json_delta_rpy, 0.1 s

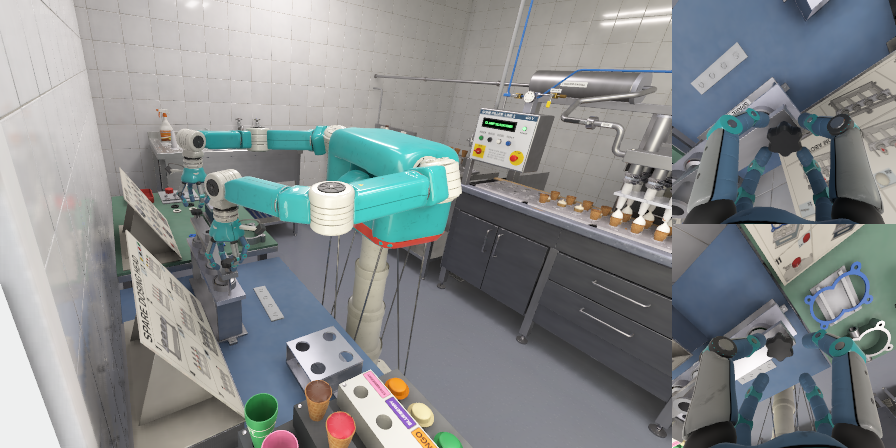R 552 -333 302, 0 1 -100, -97 -24 0, 56, tips 0 -35 123, 35 0 123, 0 34 123, -34 0 123. L 523 65 271, 0 0 -100, -22 98 1, 46, tips 0 29 123, 30 0 123, 0 -30 124, -30 0 124. Base. Camera 666 869 736, -46 -80 -39, -88 46 8

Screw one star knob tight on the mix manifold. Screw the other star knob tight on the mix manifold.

{"right": {"position": {"x": 1.5, "y": 2.1, "z": -6.7}, "rotation": {"roll": 0.0, "pitch": 0.1, "yaw": 1.5}, "grip": 0.40, "thumb": {"thumb_x": 0.0, "thumb_y": 4.9, "thumb_z": 0.0}, "index": {"index_x": -4.1, "index_y": 0.0, "index_z": 0.1}, "middle": {"middle_x": 0.0, "middle_y": -4.6, "middle_z": -0.1}, "ring": {"ring_x": 4.7, "ring_y": 0.0, "ring_z": 0.0}}, "left": {"grip": 0.32, "thumb": {"thumb_x": 0.0, "thumb_y": -3.2, "thumb_z": 0.1}, "index": {"index_x": -3.9, "index_y": 0.0, "index_z": 0.1}, "middle": {"middle_x": 0.0, "middle_y": 5.1, "middle_z": -0.9}, "ring": {"ring_x": 4.8, "ring_y": 0.0, "ring_z": -1.0}}}
